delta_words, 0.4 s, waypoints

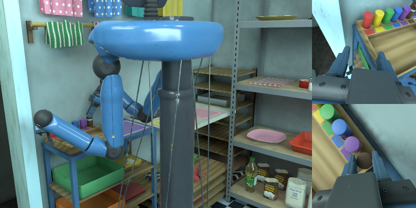R -405 487 1702, -47 87 -17, -33 1 94, 36. L -521 467 1345, -24 53 81, 96 0 29, 60. Base. Camera 1323, 0 24 97, 100 1 0

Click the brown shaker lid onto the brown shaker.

R down 8 near 1 close 35 B500500500
